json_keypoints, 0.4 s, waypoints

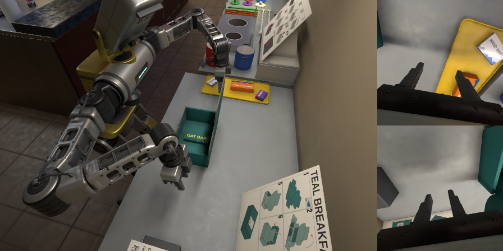R 369 -327 125, 21 1 -98, -2 100 0, 36. L 404 234 92, 13 0 -99, -4 100 0, 72. Base. Camera 476 -637 753, -18 64 -74, 96 27 0
{"right": {"points": [344.5, -327.5, 242.6, 370.1, -354.6, 125.2, 368.8, -299.1, 125.3]}, "left": {"points": [388.0, 233.2, 211.2, 402.4, 279.4, 92.2, 406.0, 187.8, 92.4]}, "base": [0.0, 0.0, 0.000]}

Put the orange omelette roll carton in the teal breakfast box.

{"right": {"points": [344.5, -327.4, 242.7, 370.1, -354.6, 125.3, 368.8, -299.1, 125.3]}, "left": {"points": [476.0, 352.3, 176.8, 498.6, 399.2, 59.4, 503.1, 307.6, 59.5]}, "base": [-0.1, 0.0, 0.000]}
